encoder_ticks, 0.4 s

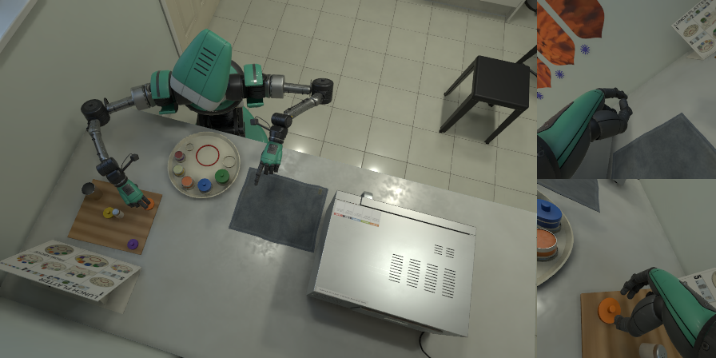R joints 122 77 -82 101 102 -67 -11, 597 -315 80, 0 0 -100, 81 59 0, 37, tips 15 21 124, 24 73 126, 7 73 125, -10 40 66, -22 39 60. L joints 137 77 -80 121 82 -56 31, 589 213 237, 43 -17 -88, -82 33 -47, 0, tips 33 -78 95, 29 -110 121, 5 -40 64, -10 -38 59, -22 -38 54. Torso joints 56. Base. Camera 1110 189 1522, -36 3 -93, 9 100 0
3432,2922,1109,3202,3205,1282,1921,37,15,21,124,24,73,126,7,73,125,-10,40,66,-22,39,60,3607,2928,1134,3427,2980,1414,2396,0,33,-78,95,29,-110,121,5,-40,64,-10,-38,59,-22,-38,54,56,0,0,2048

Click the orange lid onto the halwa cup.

3383,2936,1093,3225,3179,1342,1916,23,15,28,124,24,65,125,7,66,125,-10,40,65,-21,39,60,3606,2928,1134,3428,2980,1414,2396,0,33,-78,95,29,-110,121,5,-40,63,-10,-38,59,-22,-38,54,56,0,0,2048
